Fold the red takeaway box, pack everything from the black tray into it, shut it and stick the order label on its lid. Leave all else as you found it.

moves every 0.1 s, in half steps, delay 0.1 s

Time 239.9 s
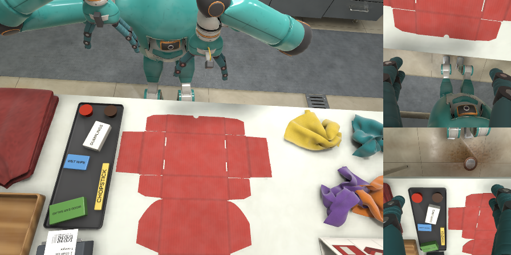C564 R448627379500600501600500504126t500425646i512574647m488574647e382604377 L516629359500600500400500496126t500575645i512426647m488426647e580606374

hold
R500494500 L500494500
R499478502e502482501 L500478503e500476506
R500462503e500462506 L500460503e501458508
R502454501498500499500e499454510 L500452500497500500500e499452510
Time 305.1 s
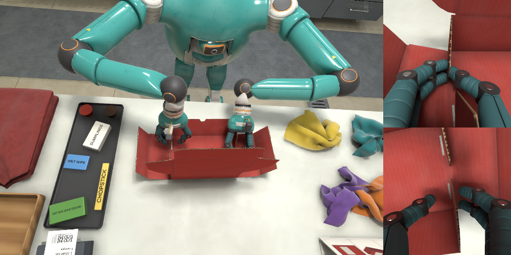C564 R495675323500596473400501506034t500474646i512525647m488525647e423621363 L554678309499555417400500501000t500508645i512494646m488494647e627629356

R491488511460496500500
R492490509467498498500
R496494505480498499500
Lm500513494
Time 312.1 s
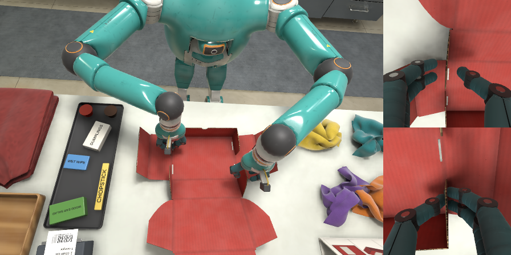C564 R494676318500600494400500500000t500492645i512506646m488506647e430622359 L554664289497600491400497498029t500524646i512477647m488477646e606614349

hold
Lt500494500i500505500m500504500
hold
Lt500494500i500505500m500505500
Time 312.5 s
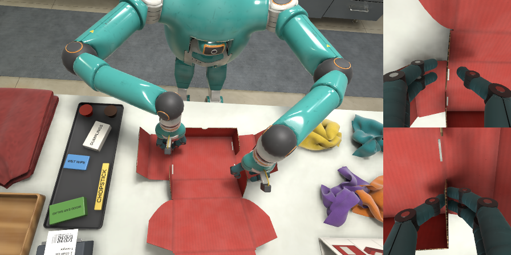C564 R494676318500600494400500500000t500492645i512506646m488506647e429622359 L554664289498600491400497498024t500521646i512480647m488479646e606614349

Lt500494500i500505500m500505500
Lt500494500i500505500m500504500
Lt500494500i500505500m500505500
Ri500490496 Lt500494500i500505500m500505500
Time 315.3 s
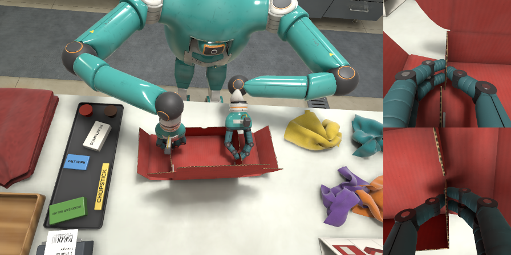C564 R494676318500600494400500500000t500493645i512506646m488506647e429622359 L553672308506549413400500493000t500505645i512492646m488492646e620624353

hold
hold
hold
L500504503494498500500
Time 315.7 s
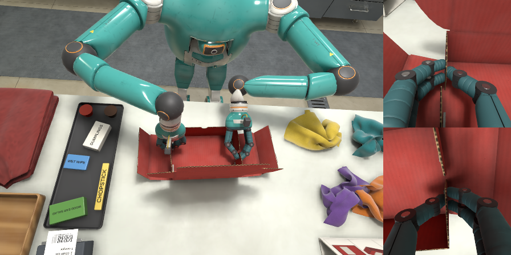C564 R494676318500600494400500500000t500493645i512506646m488506647e429622359 L553672308506549413400500494000t500505645i512492646m488492646e621624353

L499508504490496499500
L499508504490498499500
L499506504490498499500
L499510507490498499500e482496493
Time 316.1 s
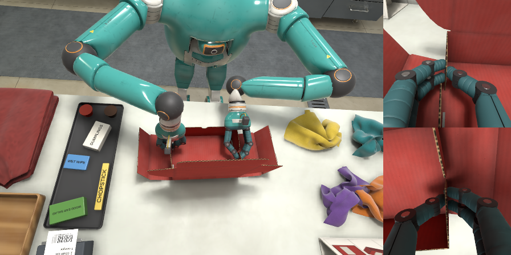C564 R494676318500600494400500500000t500493645i512506646m488506647e429622359 L553672309508544410400500491000t500505645i512492646m488492646e619626352

L499514504491500498500e478484492
Le482492493
R500504497500500500500
hold
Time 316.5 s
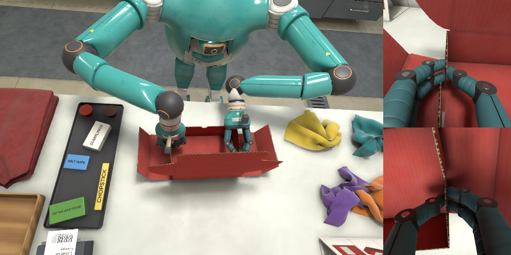C564 R495676318500600494400500500000t500493645i512506646m488506647e429622359 L552672309507543410400500492000t500505645i512492646m488492646e617622351

L500514503
Rt500513494i500493498m500486493
Rt500504498i500498499m500495498
Rt500499500i500501500m500501500
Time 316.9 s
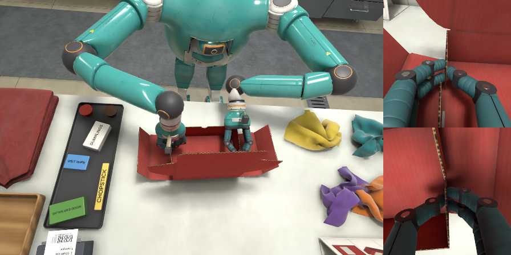C564 R495676318500600494400500500000t500492645i512506646m488506647e429622359 L552672309507544410400500492000t500505645i512492646m488492646e617622351

Rt500498500i500502500m500502500
Rt500497500i500503500m500503500
Rt500496500i500504500m500504500
Rt500488500i500512500m500513499
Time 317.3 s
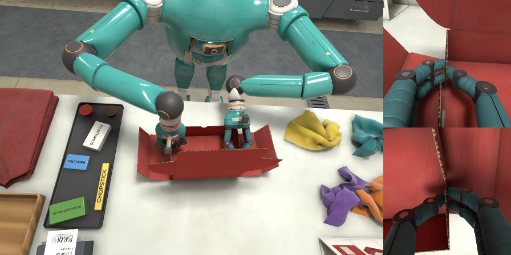C564 R495677318500600494400500500003t500489645i512509646m488509647e429622359 L552672309507543410400500492000t500505645i512492646m488492646e617622351

Rt500485500i500515500m500516499
Ri500513501m500513500
hold
hold
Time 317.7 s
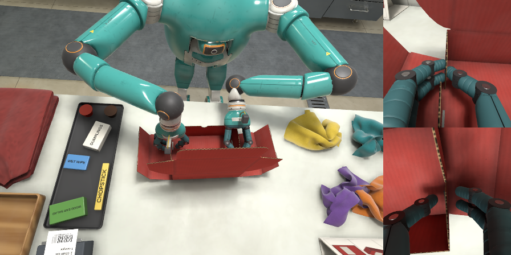C564 R494677318500600494400500500033t500474645i512524647m488524647e429622359 L552672309507543410400500492000t500505645i512492646m488492646e617622351

hold
hold
hold
R499476502t500492501i500508500m500508500 L501516498493498499500t500476485i500519490m500518491
R499446504
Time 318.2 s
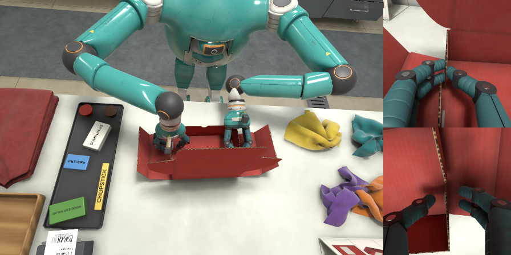C564 R494674318500600494400500500038t500472645i512527647m488527647e429621359 L552672309507544410400499492000t500505645i512492646m488492646e617622351

R498424509500500497500t500494500 L501518498494498498500
R491414511498498493500 L501518496497500497500
R465416507491494479500
R439430501484490466500 L501516498494498498500
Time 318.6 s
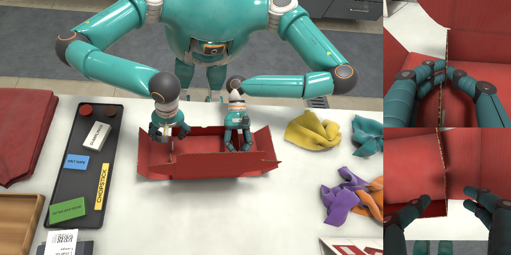C564 R491656320508599490400508498050t500466645i512533647m488533647e423614364 L552673309507546412400499492000t500505645i512492646m488492646e617621352

R417466490484490466500 L500516500
R407496476488492471500e420508579
R409512468491494477500e439508569
R413518466491494479500e454506561
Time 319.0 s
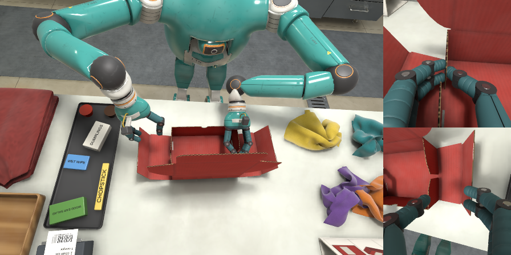C564 R471653315533593482406532489050t500466645i512533647m488533647e406615381 L552673309507547412400499492000t500505645i512492646m488492646e617621352

R430518475492496485500e467508545
R450512481493498489500
R473506488497498495500
hold
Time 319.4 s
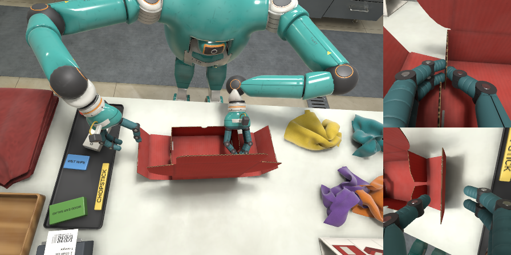C564 R462655311540589479409538486050t500466645i512533647m488533647e401616388 L552673309507547412400499492000t500505645i512492646m488492646e617621352

hold
hold
R483520486505498488500
R469544474511494475500
R469562468510494469500
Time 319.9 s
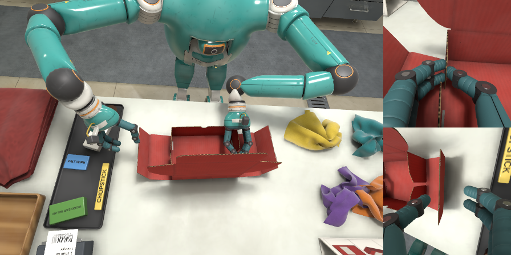C564 R459658310546587482411544486050t500466645i512533647m488533647e401620387 L552673309507547412400499491000t500505645i512492646m488492646e617621352

R482568469507494470500
R509566474506494471500
R535556480505494473500
R549536486504494467500
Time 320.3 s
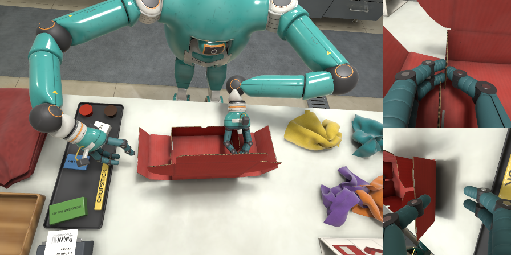C564 R461673304568573491427566485050t500466645i512533647m488533647e404631382 L552673309507547412400499491000t500505645i512492646m488492646e617621352

R555516491504494459500
R556506493503494456500
R558504494504494459500
R555500494499494470500
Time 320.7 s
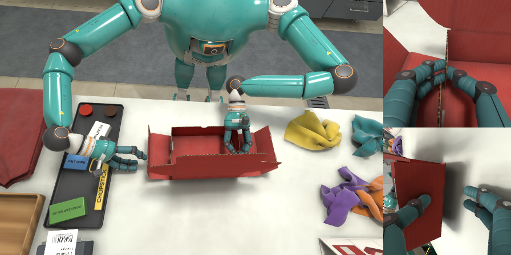C564 R472675302586551496449584484050t500466645i512533647m488533647e409643378 L552673309507547412400499491000t500505645i512492646m488492646e617621352

R553496493493496484500
R553490493483500499500e501500498
R549486495474504509500
R547482498464506514500
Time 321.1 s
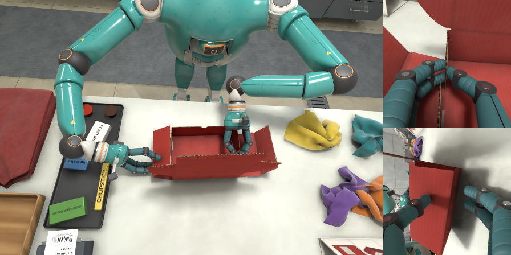C564 R485672301590544492456586473050t500466645i512533647m488533647e410644377 L552673309507547412400499492000t500505645i512492646m488492646e617621352

R544482501457508516500
R540486505455512519500
R536492507455514522500
R527506505461516522500
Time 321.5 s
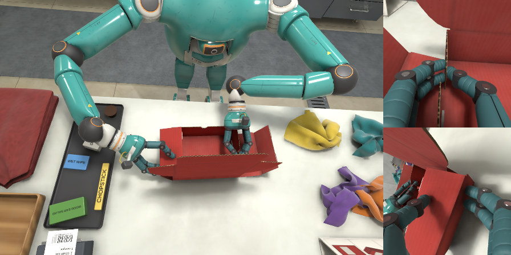C564 R493669302582549472443568454051t500466645i512534647m488533647e405639382 L552673309507547412400499491000t500505645i512492646m488492646e617621352

R520518504468516520500
R513526503477514515500i500498500
R507528501485512511500
R503518500492506506500t500501501i500499500
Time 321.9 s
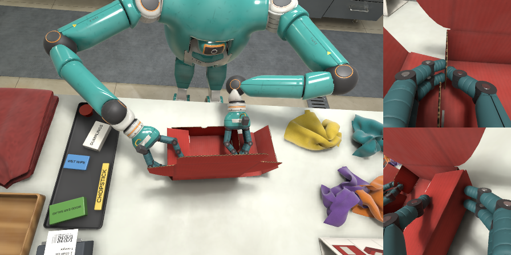C564 R497673302571551450429548448052t500464645i512533647m488533647e403634384 L552673309507547412400499491000t500505645i512492646m488492646e617621351

R500516500
hold
Rt500504500
Rt500502500m500498500
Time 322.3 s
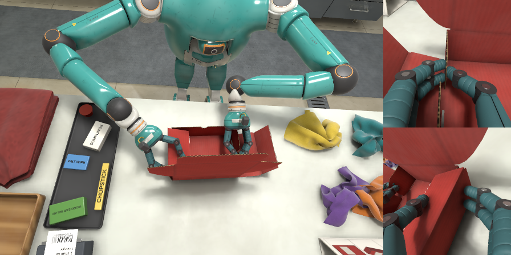C564 R497673302570550449429547448053t500463646i512533647m488533647e403634384 L552673309507547412400499491000t500505645i512492646m488492646e617621352

R499516502499506510500m500495500
R500520506496512517500t500501500m500495500
R502522504493518520500m500494500
R500524506494524526500t500506499i500497499m500497499e513542490
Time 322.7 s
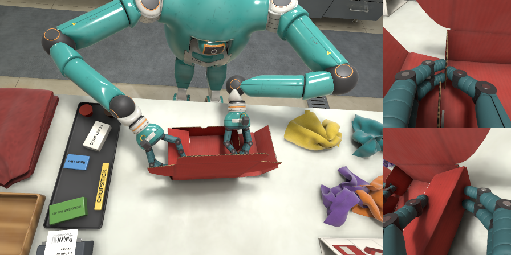C564 R498673303564552443423541451053t500462646i512533647m488530647e403634384 L552673309507547412400499491000t500505645i512492646m488492646e617621352

R499526507491534532500t500518496i500488497m500490497e524554481
R498528509489542538500t500528493i500481496m500482495
R495528506490548539500t500530492i500481495m500480494
R493530499495546537500e565534439
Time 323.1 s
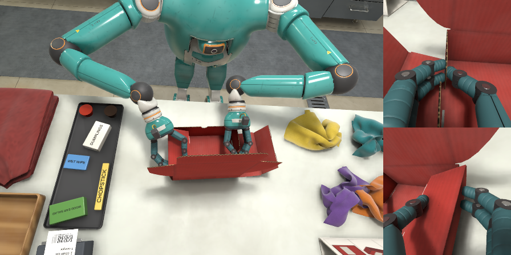C564 R498672305537555425407520469045t500464645i512527646m488525646e410643378 L552673309507547412400499491000t500505645i512492646m488492646e617621352

R492534494497542534500t500530492i500482495m500481494e570524439
R491536489501534530500
R488538487505520522500
hold
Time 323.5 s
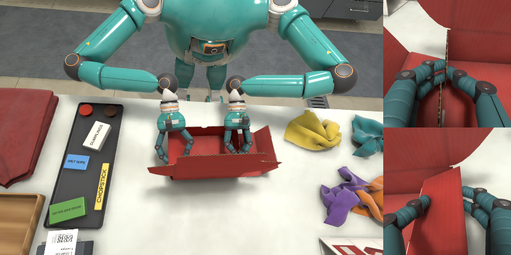C564 R499670306512554417401507491043t500466644i512527646m488526646e419645370 L552673309508547412400499491000t500505645i512492646m488492646e617621352

hold
R485542490507512519500
R487542494506516521500
R487542494506516521500
